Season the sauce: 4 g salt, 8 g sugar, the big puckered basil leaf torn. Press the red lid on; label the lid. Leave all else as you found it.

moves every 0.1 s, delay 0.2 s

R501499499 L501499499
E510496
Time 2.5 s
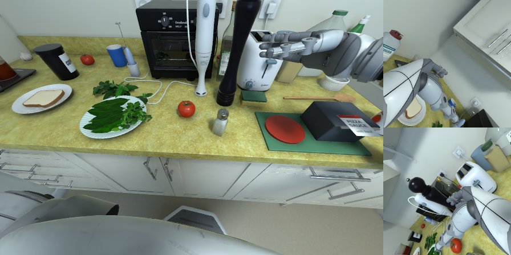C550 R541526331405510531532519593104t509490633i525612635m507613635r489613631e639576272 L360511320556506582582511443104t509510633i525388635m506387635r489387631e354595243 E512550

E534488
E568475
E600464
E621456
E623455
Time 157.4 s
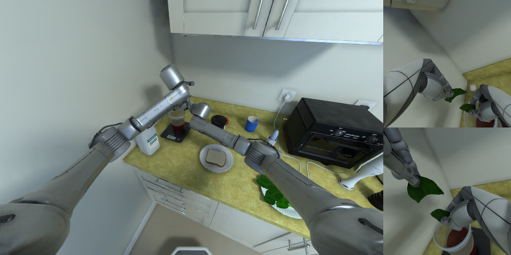C541 R475616429417550525525493597006t516535634i517568636m507546577r489544567e564601321 L474584425490591540513541410000t517459636i518446635m507452568r488453560e425589327 E500541

Rt500499500m500501502 Lt501486496
Lt502486496
Lt502486496
Lt502486496
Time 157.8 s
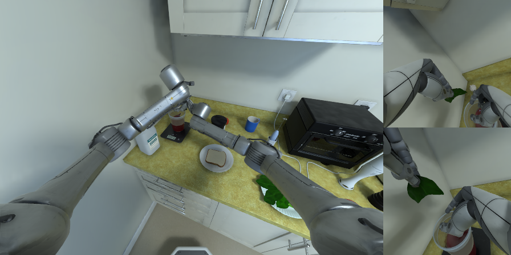C541 R475616429417550525525493597016t515528634i516573635m507547579r489544571e564601321 L474584425490591540513541410000t517459636i518446635m507452568r488453560e425589327 E500541

Lt502486496
Lt502486496
Lt502486495
Lt501486495
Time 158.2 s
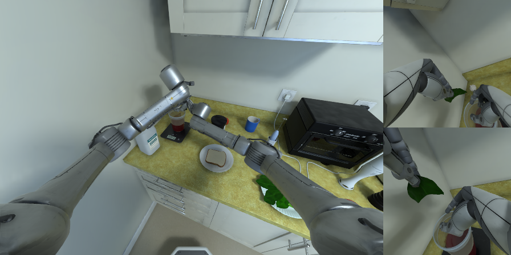C541 R475616429417550525525493597015t515529634i516573635m507547580r489544571e564601321 L474584425490591540513541410000t517459636i518446635m507452568r488453560e425589327 E500541

Lt501486495
Lt502486496
Lt502486496
Lt502486496
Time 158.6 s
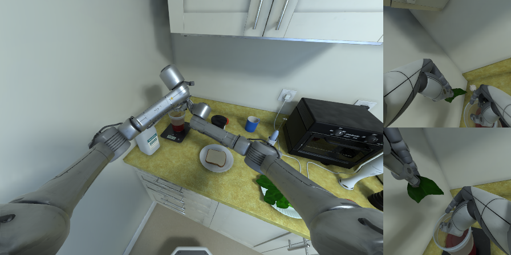C541 R475616429417550525525493597015t515529634i516573635m507547580r489544571e564601321 L474584425490591540513541410000t517459635i518446635m507452568r488453560e425589327 E500541

Lt502486496
Lt502486496
Lt502486496
Lt502486496
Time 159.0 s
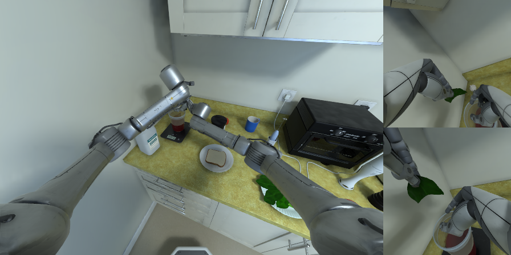C541 R475616429417550525525493597015t515529634i516573635m507547580r489544571e564601321 L474584425490591540513541410000t517459636i518446635m507452568r488453560e425589327 E500541

R504496497t500502500i500499500 Lt502486496
R516489494i501499500 Lt502486495
R529483488t500507499i501493499m500500499r500500499 Lt501486495
R539479481502501497500t500501500i500499500m499500501r500499500e545495494 Lt501486495
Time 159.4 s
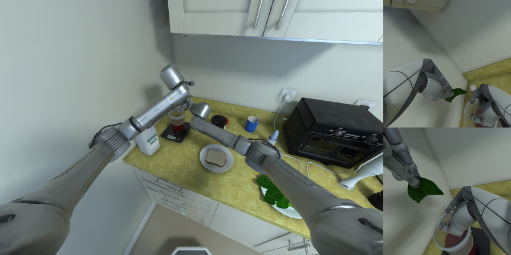C542 R477614428417550525525493596014t515530634i516573635m507547580r489544571e567601321 L474584425490591540513541410000t517459636i518446635m507452568r488453560e425589327 E500541

R541482473505501494500t500502500i500499500m499500500e548499489 Lt502486496
R536491464508502490500t500508498i501493498m500500498r500500498e542508483 Lt502486496
R528500459510503486500t500498501i500500501m500500501r500500501 L500503499t502486496
R522504457511504485500t499496501i499502501m500500501r500500501 L500514499t502486496e499504498
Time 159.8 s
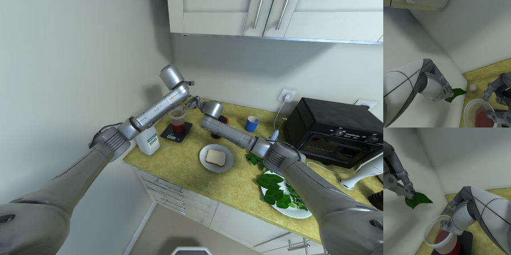C541 R493608419422555531527484595008t516534634i517569634m507547579r489543571e585602316 L473583425490591540513541410000t517459636i518446635m507452568r488453560e424589327 E500541

R519506458512503485500t499494501 L500526499t502486496
R518507458512503484500 L500536500t502486496
R518508458512504484500e520514477 L501543500t502486496
R519508458512504485500e520512477 L502544500t502486496
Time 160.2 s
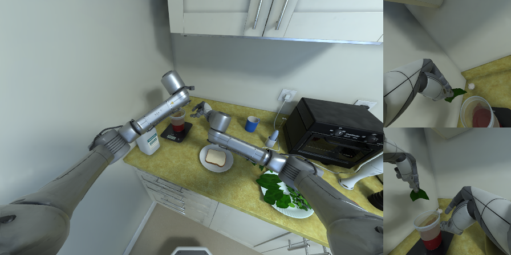C541 R502610403438564545526463589012t515531634i516571635m507547580r489543571e596610306 L474593425489591540513541410000t517459636i518446635m507452568r488453560e424593325 E500541

R519509458512503485500e519512476 L502542499t502486496
R519509458512504484500e518511476 L501535499t501486495
R518509458512504484500 L500526499t501486495
R517508458512504484500 L500520499t501486495
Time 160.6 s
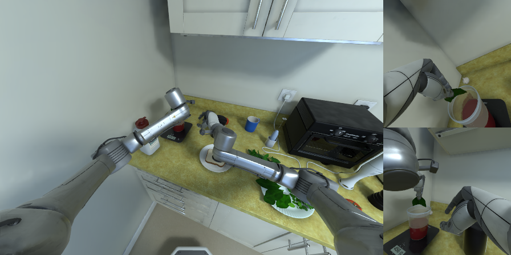C541 R511614387455567559521443580012t515531634i516571635m507547580r489543571e604615295 L475610426489591540513541410000t517459636i518446635m507452568r488453560e424602321 E500541

R518509458512504484500e516509475 L500515499t502486496
R518510459511504485500e516507475 L500508499t502486496
R519510459511504485500e516506474 Lt502486496
R519510459512504484500e515505473 Lt502486496
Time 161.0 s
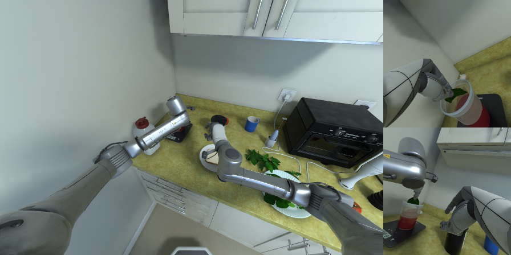C541 R520617371474564572512427568012t515531634i516571635m507547580r489543571e611619285 L475617426489591540513541410000t517459636i518446635m507452568r488453560e425605320 E500541

R517509461512504485500e514504475 Lt502486496
R514508466510503487500e512503479 Lt502486496
R510506475507502490500e509502485 Lt502486496
R505503487e504500493 Lt502486496
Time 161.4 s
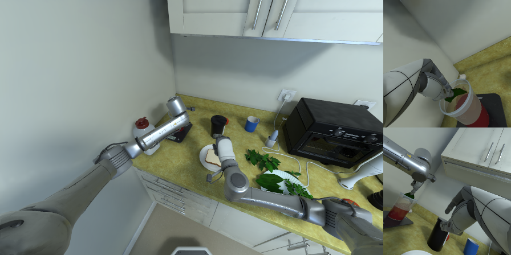C541 R528620356490555583499417555012t515531634i516571635m507547580r489543571e616620274 L475617426490591540513541410000t517459636i518446635m507452568r488453560e425605320 E500541

Lt502486495
R499500499 Lt501486495
Lt501486495
Lt502486496
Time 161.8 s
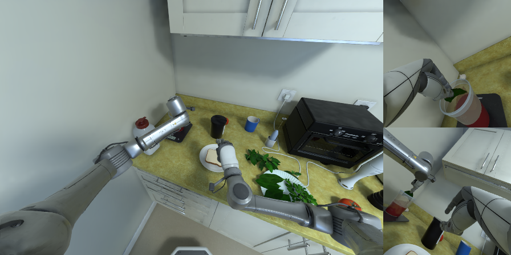C541 R529621353493553585496415553012t515531634i516571635m507547580r489543571e618620272 L475617426489591540513541410000t517459636i518446635m507452568r488453560e425604320 E500541

Lt502486496
R498500499 Lt502486496
L498499499t502486496
Lt502486496
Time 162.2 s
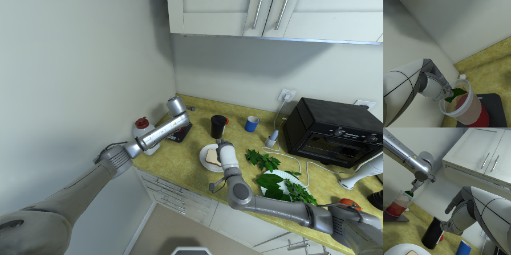C541 R529621353493553584496415553012t515531634i516571635m507547580r489543571e618621272 L475617426489591540513541410000t517459636i518446635m507452568r488453560e425605320 E500541

Lt502486496
Lt502486496
Lt502486496
Lt502486496
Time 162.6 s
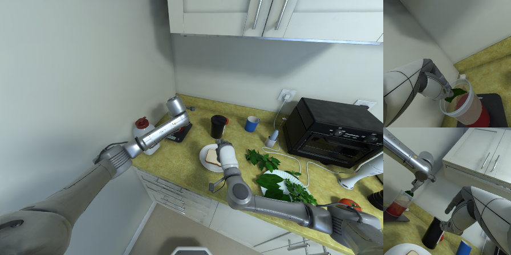C541 R529621353493553584496415553012t515531634i516571635m507547580r489543571e618621272 L475617426489591540513541410000t517459636i518446635m507452568r488453560e425604320 E500541

Lt502486495
Lt501486495
Lt501486495
Lt502486496
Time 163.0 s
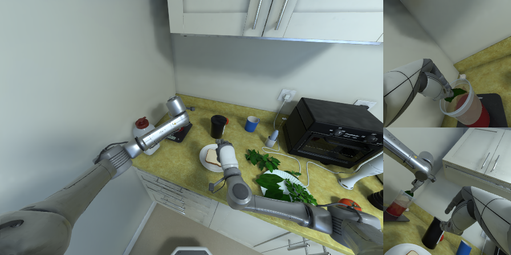C541 R529621353493553584496415553012t515531634i516571635m507547580r489543571e618621272 L475617426489591540513541410000t517459636i518446635m507452568r488453560e425605320 E500541

Lt501489497i501509497m500500501r500501501
Lt500499498i500497500m500501506r501502505
Lt499508499i499485501m500499508r501503510
Lt498510499i497478502m500501510
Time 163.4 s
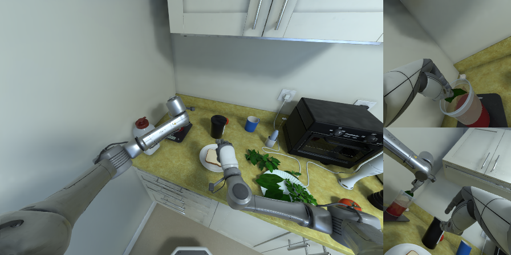C541 R529621353493553584496415553012t515531634i516571635m507547580r489543571e618621272 L475617426489591540513541410000t517460636i518447635m507452569r489454562e425604320 E500541

Lt498511499i497479500m500501508r500501506
Lt499506500i499492499m500501504
Li500500499
hold
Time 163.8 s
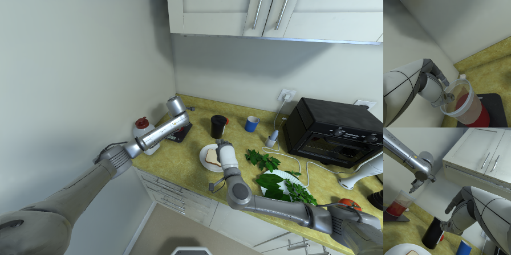C541 R529621353493553584496415553012t515531634i516571635m507547580r489543571e618621272 L475617426489591540513541410016t515471634i516425636m507453580r489456571e425604320 E500541

hold
hold
hold
hold
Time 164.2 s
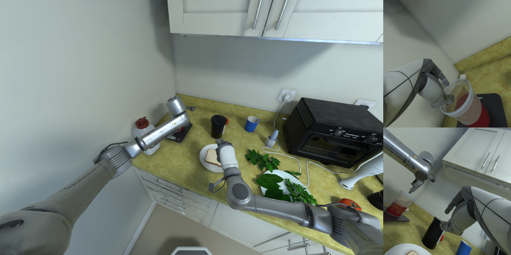C541 R529621353493553584496415553012t515531634i516571635m507547580r489543571e618621272 L475617426489591540513541410015t515472635i516427636m507453580r489456571e425604320 E500541

hold
hold
L499489498
L499475498
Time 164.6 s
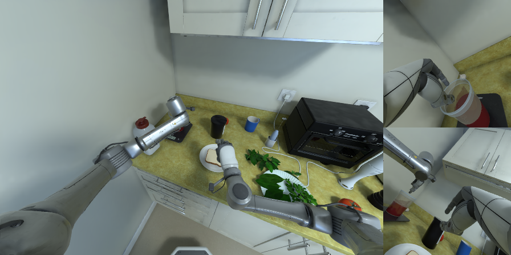C541 R529621353493553584496415553012t515531634i516571635m507547580r489543571e618621272 L475617426489591540513541410015t515472635i516427636m507453580r489456571e425604320 E500541

L501464491e497486508
L503462479500501500500
L505472465500503499500
L507490452500504499500
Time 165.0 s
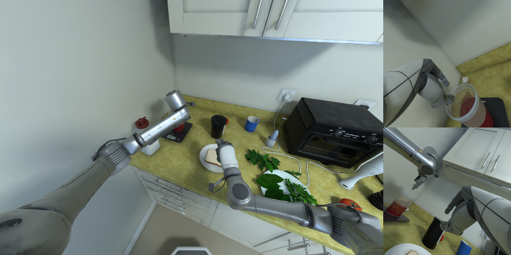C541 R529621353493553584496415553012t515531634i516571635m507547580r489543571e618621272 L475605422490591540513541410015t515471635i516427636m507453580r489456571e423601322 E500541

L508505445499505499500e487523482
L509511443499505499500e488524480
L509512443499504499500e490524479
L509513443499504499500e492524479
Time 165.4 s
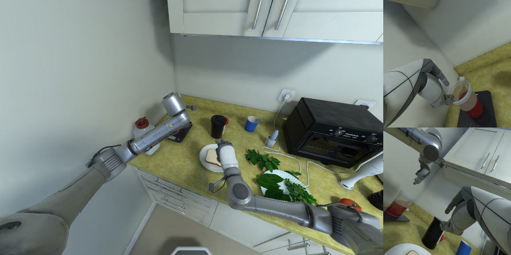C541 R529621353493553584496415553012t515531634i516571635m507547580r489543571e618621272 L479604402494591541507541409015t515471635i516427636m507453580r489456571e417609315 E500541

L510513443499505499500e494523479
L510513444499505499500e495522478
L508511449499504499500e497520480
L507510456499503499500e499516483
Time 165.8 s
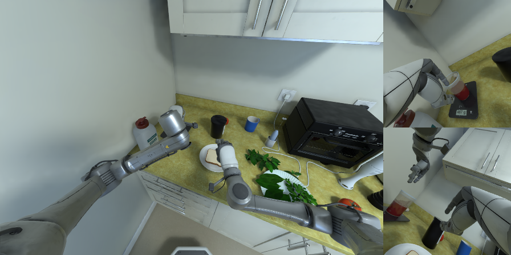C541 R529622353493553584496415553012t515531634i516571635m507547580r489543571e618621272 L483609380498591542502542409015t515471635i516427636m507453580r489456571e414619306 E500541

L505507470499502500500
L502503486
L500501496
hold
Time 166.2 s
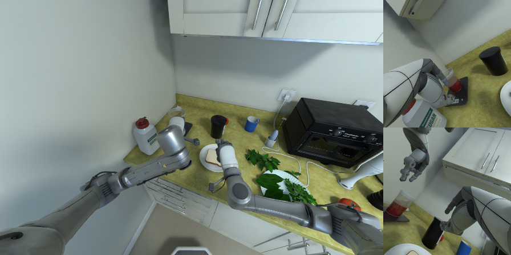C541 R529622353493553584496415553012t515531634i516571635m507547580r489543571e618621273 L485612368500591541500541409015t515471635i516427636m507453580r489456571e414623302 E500541

hold
hold
hold
hold
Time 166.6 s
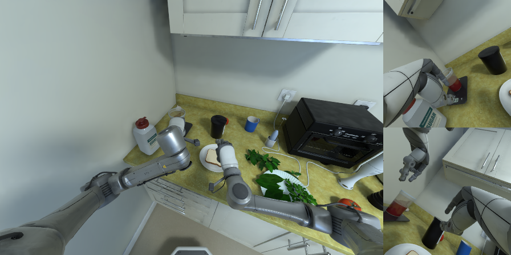C541 R529622353493553584496415553012t515531634i516571635m507547580r489543571e618621272 L485612367500591541500541409015t515471635i516427636m507453580r489456571e414623301 E500541

hold
hold
hold
hold
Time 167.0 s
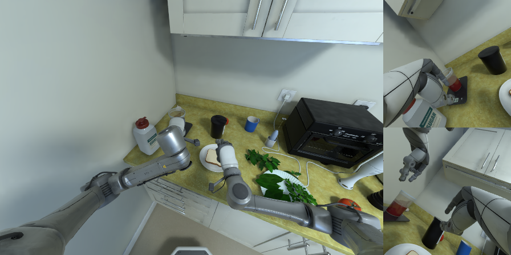C541 R529622353493553584496415553012t515531634i516571635m507547580r489543571e618621272 L485612367500591541499541409015t515471635i516427636m507453580r489456571e414623301 E500541

hold
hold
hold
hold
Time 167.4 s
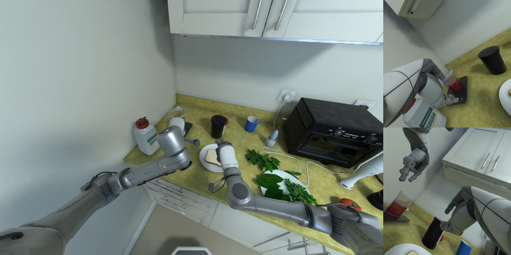C541 R529622353493553584496415553012t515531634i516571635m507547580r489543571e618621273 L485612367500591541499541409015t515471635i516427636m507453580r489456571e414623302 E500541

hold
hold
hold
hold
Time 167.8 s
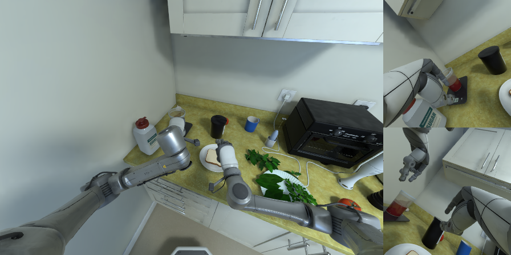C541 R529622353493553584496415553012t515531634i516571635m507547580r489543571e618621272 L485612367500591541499541409015t515471635i516427636m507453580r489456571e414623301 E500541

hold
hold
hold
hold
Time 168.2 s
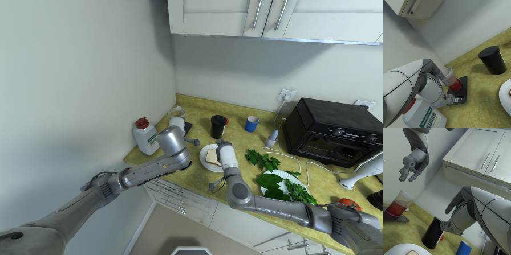C541 R529622353493553584496415553012t515531634i516571635m507547580r489543571e618621272 L485612367500591541499541409015t515471635i516427636m507453580r489456571e414623302 E500541

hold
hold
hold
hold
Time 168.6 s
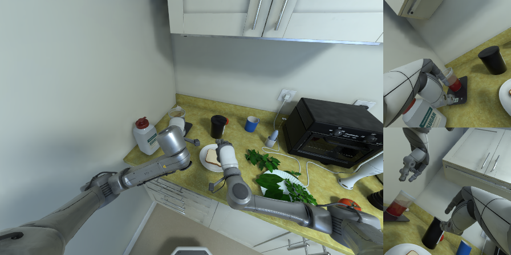C541 R529622353493553584496415553012t515531634i516571635m507547580r489543571e618621272 L485612367500591541499541409015t515471635i516427636m507453580r489456571e414623302 E500541

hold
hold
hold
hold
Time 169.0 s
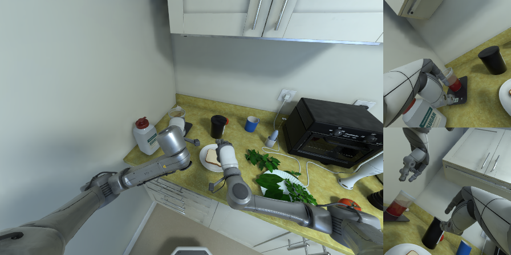C541 R529622353493553584496415553012t515531634i516571635m507547580r489543571e618621272 L485612367500591541499541409015t515471635i516427636m507453580r489456571e414623302 E500541

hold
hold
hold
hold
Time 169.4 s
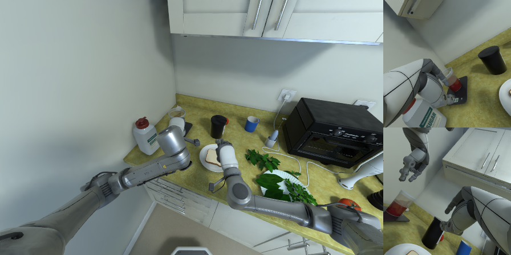C541 R529622353493553584496415553012t515531634i516571635m507547580r489543571e618621272 L485612367500591541499541409015t515471635i516427636m507453580r489456571e414623302 E500541

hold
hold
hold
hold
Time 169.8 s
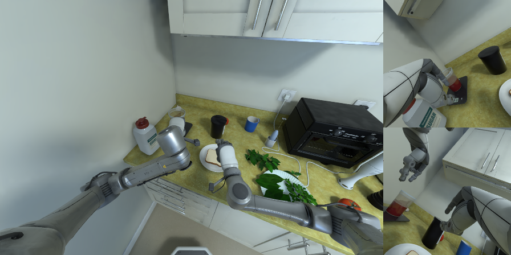C541 R529622353493553584496415553012t515531634i516571635m507547580r489543571e618621272 L485612367500591541499541409015t515471635i516427636m507453580r489456571e414623302 E500541

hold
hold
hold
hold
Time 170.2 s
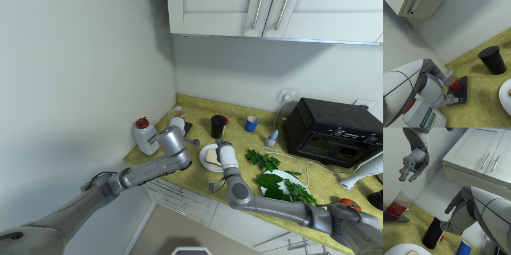C541 R529622353493553584496415553012t515531634i516571635m507547580r489543571e618621272 L485612367500591541499541409015t515471635i516427636m507453580r489456571e414623302 E500541

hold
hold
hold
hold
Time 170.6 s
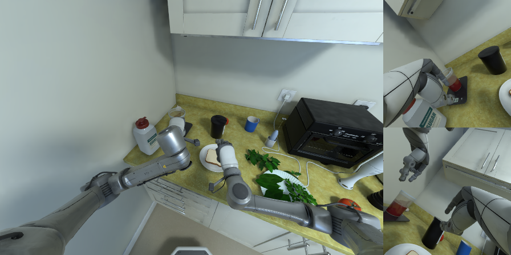C541 R529622353493553584496415553012t515531634i516571635m507547580r489543571e618621272 L485612367500591541499541409015t515471635i516427636m507453580r489456571e414623302 E500541

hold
Lt499506501i500491500m499499504r500500501
Lt496527501i499467496m498489522r499501511
Lt493548494i501446486m497455540r497478540
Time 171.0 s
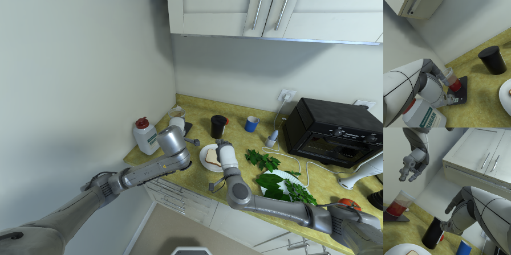C541 R529622353493553584496415553012t515531634i516571635m507547580r489543571e618621272 L485612367500591541499541409017t515472635i516426636m507453581r489456571e414623302 E500541

Lt493556482i505448481m496419531r497431547
Lt495541480i509463480m499424511r497403523
Lt498523484i508481487m503453494r501424497
Lt499512490m504479492r503464487
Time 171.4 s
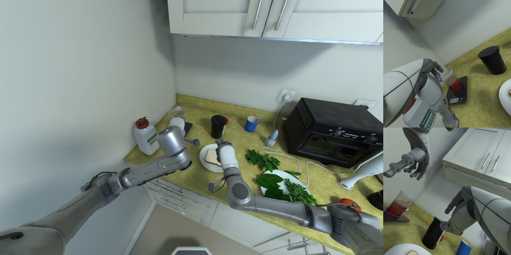C541 R529622353493553584496415553012t515531634i516571635m507547580r489543571e618621272 L485612367500591541499541409104t507528625i521366618m503379621r486395623e414623302 E500541

Lt500503496m503490495r503490493
Lm501494497
hold
B499497499
